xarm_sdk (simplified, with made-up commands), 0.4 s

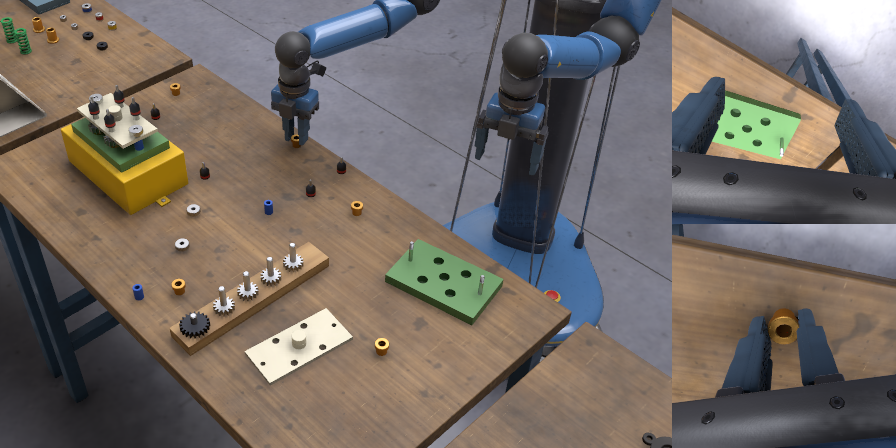R 439 -453 29, 0 0 -100, 0 100 0, 25. L 530 45 202, 0 0 -100, 0 100 0, 94. Base. Camera 1810 304 1215, -66 -32 -68, -43 90 0
right.set_servo_cartesian([438.7, -453.4, 28.7, 179.8, 0.1, -180.0])
right.set_gripper_position(230)
left.set_servo_cartesian([530.1, 45.2, 202.0, 180.0, 0.0, -180.0])
left.set_gripper_position(850)
base.move(0.0, 0.0, 0.0)

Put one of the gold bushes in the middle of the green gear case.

right.set_servo_cartesian([438.8, -451.4, 37.3, 179.8, 0.2, -180.0])
right.set_gripper_position(0)
